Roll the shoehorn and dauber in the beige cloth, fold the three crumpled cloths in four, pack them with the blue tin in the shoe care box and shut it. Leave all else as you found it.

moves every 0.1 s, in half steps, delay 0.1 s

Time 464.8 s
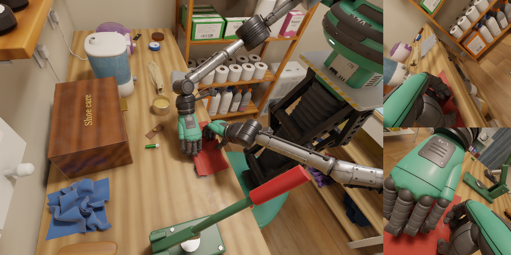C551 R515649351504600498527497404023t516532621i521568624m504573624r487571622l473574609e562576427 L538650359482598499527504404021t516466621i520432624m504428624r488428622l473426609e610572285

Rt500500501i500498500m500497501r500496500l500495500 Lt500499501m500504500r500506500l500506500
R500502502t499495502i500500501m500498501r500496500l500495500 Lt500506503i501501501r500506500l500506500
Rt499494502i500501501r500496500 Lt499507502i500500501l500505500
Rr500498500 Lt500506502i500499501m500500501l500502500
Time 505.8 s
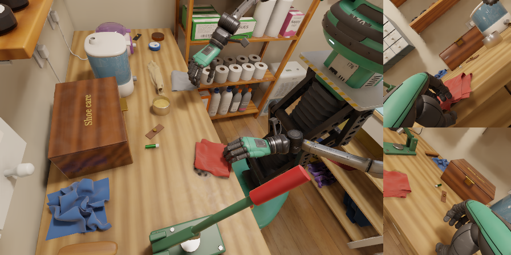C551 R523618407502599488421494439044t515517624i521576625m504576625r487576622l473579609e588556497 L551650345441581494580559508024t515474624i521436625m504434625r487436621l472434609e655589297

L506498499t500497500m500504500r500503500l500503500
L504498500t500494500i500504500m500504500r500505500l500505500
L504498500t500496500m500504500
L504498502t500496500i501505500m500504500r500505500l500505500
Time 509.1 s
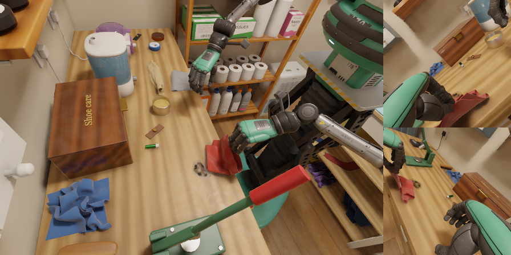C551 R525619399504598482437489423050t515515624i521579625m504579625r487579622l473582609e585559494 L547624342473596497596527509000t514459625i522449626m505450626r487453622l473452609e645582286

R503502486496488500500 L481426490504500480500e447488489
R503502486496488500500 L481424490502500480500e445490495
R503502486496488500500 L483426490502500480500e442492500
R505502485496488500500 L485428489502500482500e444492501
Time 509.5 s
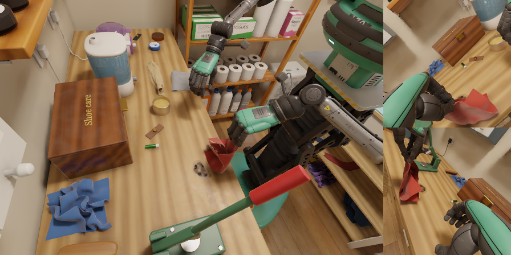C551 R525619396506598480444486419050t515515624i521579625m504579625r487579622l473582609e583560493 L544610339488599498599513510000t514459625i522449626m505450626r487453622l473452609e634580284

R505502485496488500500 L487434489502500484500e446490503
R502500484496488500500 L487436489500500484500
R502502484496488500500 L487436489500500484500
R505502485496488500500 L487432491501500486500
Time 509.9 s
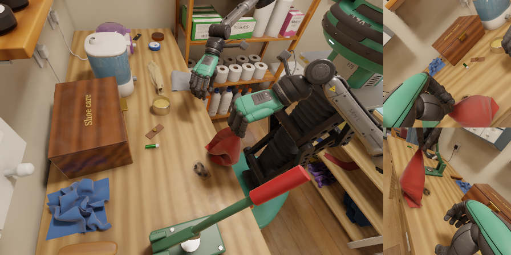C551 R526620392507597478451484415050t515515624i521579625m504579625r487579622l473582609e582562491 L541596337499600500600501509000t514458625i522449626m505450626r487453622l473452609e623578285

R503502488498488500500 L489432493503498486500
R501500492 L493454495
hold
hold
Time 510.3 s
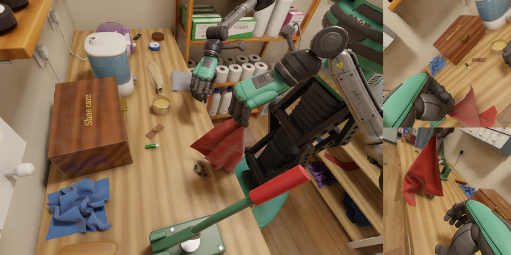C551 R526620390508597477456483412050t515515624i521579625m504579625r487579622l473582609e581563489 L540586336507600501599493510000t514458625i522449626m505450626r487453622l473452609e616576286

hold
hold
R500500500
hold
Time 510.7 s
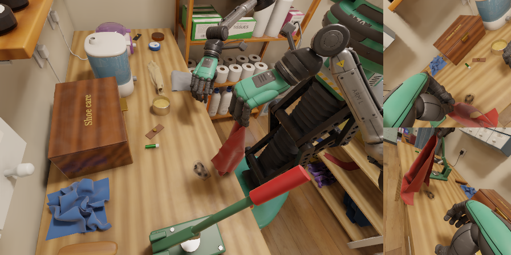C551 R527620390508597477456483412050t515515624i521579625m504579625r487579622l473582609e581563489 L540586336507600501599493510000t514458625i522449626m505450626r487453622l473452609e616576286

hold
hold
hold
hold
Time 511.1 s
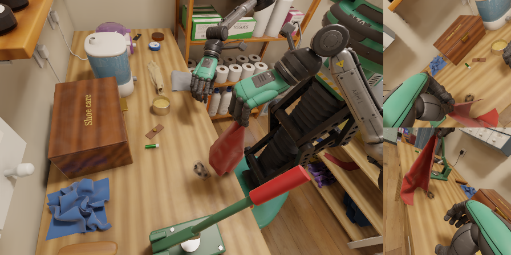C551 R527620390508597477456483412050t515515624i521579625m504579625r487579622l473582609e581563489 L540586336507600501599493510000t514458625i522449626m505450626r487453622l473452609e616576286

hold
hold
hold
hold
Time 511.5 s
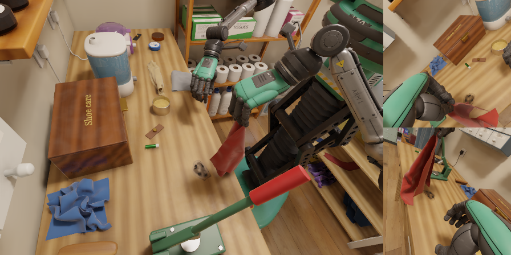C551 R527620390508597477456483412050t515515624i521579625m504579625r487579622l473582609e581563489 L540586336507600501599493510000t514458625i522449626m505450626r487453622l473452609e616576286

hold
hold
hold
hold
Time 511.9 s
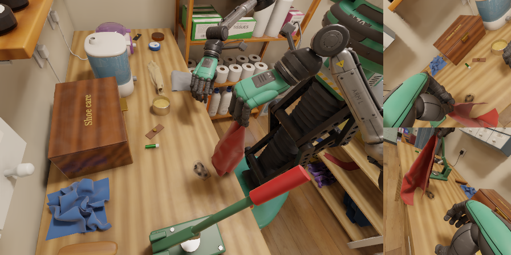C551 R527620390508597477456483412050t515515624i521579625m504579625r487579622l473582609e581563489 L540586336507600501599493510000t514458625i522449626m505450626r487453622l473452609e616576286

hold
hold
hold
hold
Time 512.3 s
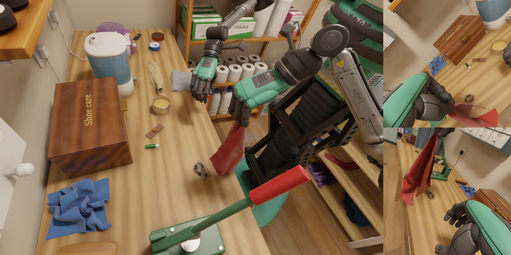C551 R527620390508597477456483412050t515515624i521579625m504579625r487579622l473582609e581563489 L540586336507600501599493510000t514458625i522449626m505450626r487453622l473452609e616576286

hold
hold
hold
hold
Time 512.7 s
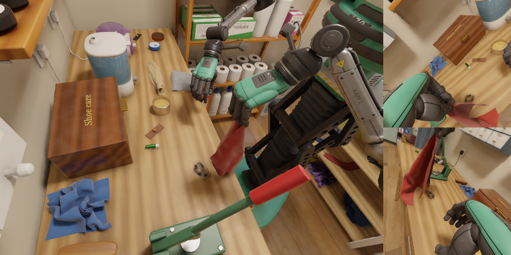C551 R527620390508597477456483412050t515515624i521579625m504579625r487579622l473582609e581563489 L540586336507600501599493510000t514458625i522449626m505450626r487453622l473452609e616576286

hold
hold
hold
hold
